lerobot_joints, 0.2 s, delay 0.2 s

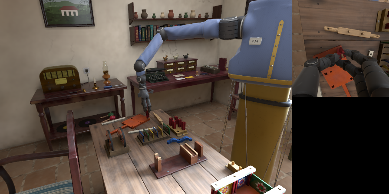R joints 78 91 -110 105 -57 0 36, 448 -690 89, -1 14 -99, 41 90 13, 0, tips 0 -13 175, 15 19 178, -15 -5 171. Torso joints 919. Base. Camera 1353 223 676, -66 -67 -34, -70 71 -4
{"j1.pos": 78.0, "j2.pos": 91.2, "j3.pos": -110.1, "j4.pos": 104.7, "j5.pos": -57.3, "j6.pos": 0.2, "j7.pos": 35.7, "grip.pos": 0, "thumb_x.pos": 0.0, "thumb_y.pos": -13.3, "thumb_z.pos": 175.0, "index_x.pos": 15.2, "index_y.pos": 18.6, "index_z.pos": 178.4, "middle_x.pos": -15.2, "middle_y.pos": -5.1, "middle_z.pos": 171.1, "t1.pos": 918.8, "forward.pos": 0.0, "left.pos": 0.0, "turn_left.pos": 0.0}

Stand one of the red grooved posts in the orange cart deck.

{"j1.pos": 76.8, "j2.pos": 90.3, "j3.pos": -110.8, "j4.pos": 103.7, "j5.pos": -55.4, "j6.pos": 0.2, "j7.pos": 35.4, "grip.pos": 0, "thumb_x.pos": 0.0, "thumb_y.pos": 6.9, "thumb_z.pos": 165.5, "index_x.pos": 15.2, "index_y.pos": -11.3, "index_z.pos": 164.5, "middle_x.pos": -15.2, "middle_y.pos": -10.5, "middle_z.pos": 168.1, "t1.pos": 918.6, "forward.pos": 0.0, "left.pos": 0.0, "turn_left.pos": 0.0}
